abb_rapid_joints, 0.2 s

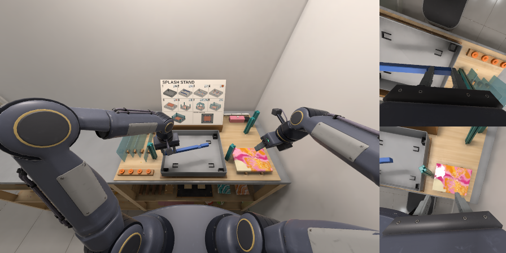R joints 10 -7 -4 114 -15 56 -25, 368 -331 261, 25 7 -97, 26 -97 0, 60. L joints -20 25 2 112 -27 52 -127, 402 107 162, 4 1 -100, -23 97 0, 43. Torso joints 578. Base. Head 0 47. Camera 52 -1 731, 68 0 -73, 0 -100 0
T_ROB_R: MoveAbsJ [9.9,-6.7,-3.9,113.6,-14.6,55.7,-25.2], vmax, fine, tool0;
T_ROB_R: g_MoveTo 60.3;
T_ROB_L: MoveAbsJ [-19.7,25.5,2.2,111.7,-27.0,52.0,-126.8], vmax, fine, tool0;
T_ROB_L: g_MoveTo 42.6;
Set_torso [577.8];
Set_base [0.0,0.0,0.0];
Set_head [0.0,47.0];

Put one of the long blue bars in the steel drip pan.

T_ROB_R: MoveAbsJ [9.9,-6.8,-4.0,113.6,-14.6,55.7,-25.3], vmax, fine, tool0;
T_ROB_L: MoveAbsJ [-19.2,30.6,3.7,113.5,-30.0,46.0,-131.0], vmax, fine, tool0;
T_ROB_L: g_MoveTo 33.1;
Set_base [-0.1,0.0,0.0];
